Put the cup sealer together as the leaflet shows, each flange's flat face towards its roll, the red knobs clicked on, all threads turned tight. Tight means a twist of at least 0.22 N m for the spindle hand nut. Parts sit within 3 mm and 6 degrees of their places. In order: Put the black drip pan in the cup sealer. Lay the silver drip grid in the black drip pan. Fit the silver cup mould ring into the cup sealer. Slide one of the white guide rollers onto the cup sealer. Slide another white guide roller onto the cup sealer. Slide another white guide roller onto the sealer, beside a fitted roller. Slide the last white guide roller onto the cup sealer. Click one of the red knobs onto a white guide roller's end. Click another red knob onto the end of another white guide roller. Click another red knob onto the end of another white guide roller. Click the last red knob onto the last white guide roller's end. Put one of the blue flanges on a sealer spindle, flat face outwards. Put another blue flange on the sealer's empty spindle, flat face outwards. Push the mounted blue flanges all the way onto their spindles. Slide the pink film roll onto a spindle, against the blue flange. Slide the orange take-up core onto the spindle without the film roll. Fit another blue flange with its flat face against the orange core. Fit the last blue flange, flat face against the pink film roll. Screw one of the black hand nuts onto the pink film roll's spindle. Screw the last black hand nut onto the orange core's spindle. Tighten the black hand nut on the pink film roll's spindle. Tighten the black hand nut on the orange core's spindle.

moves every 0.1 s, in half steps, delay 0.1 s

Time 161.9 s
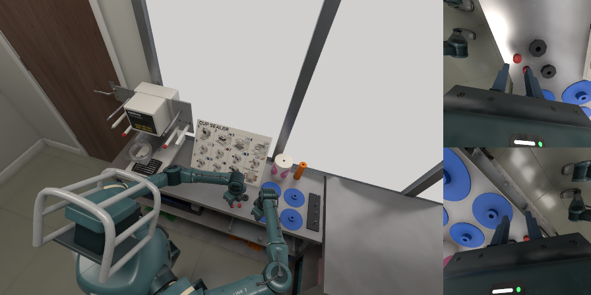C550 R555756357500600500425500433032e550694282 L524760379500600500574500567032e451718390

hold
L495520504
L492542507498500499500
L492558507
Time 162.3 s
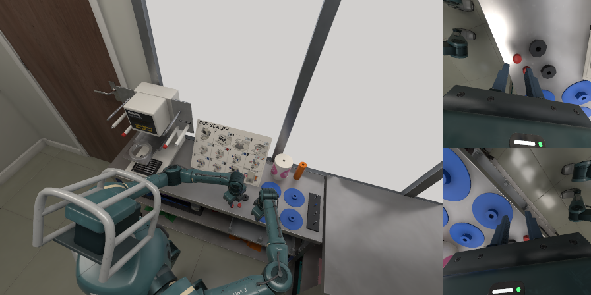C550 R555756357500600500425500433032e550694282 L524762379500600500574500567032e451718391

L496554503
L500536500
L501516498
L500504500
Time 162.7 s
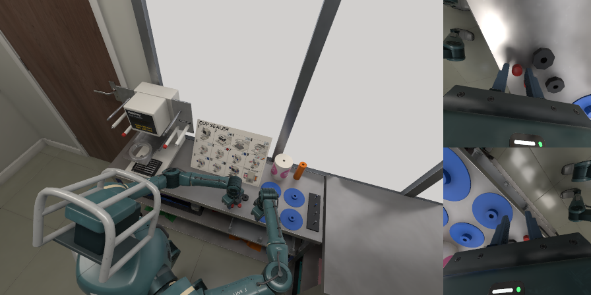C550 R555756357500600500425500433032e550694282 L523772380501600499574500567032e449723390

hold
L500500500
hold
hold
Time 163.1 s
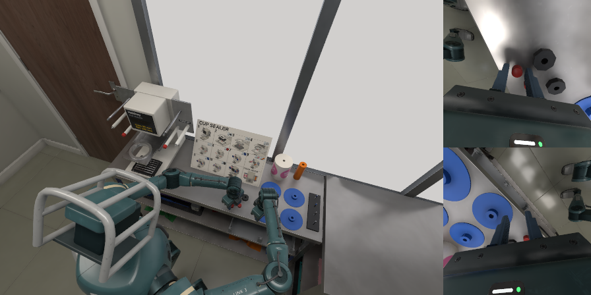C550 R555756357500600500425500433032e550694282 L523773380501600499574500567032e449723390

hold
hold
hold
hold
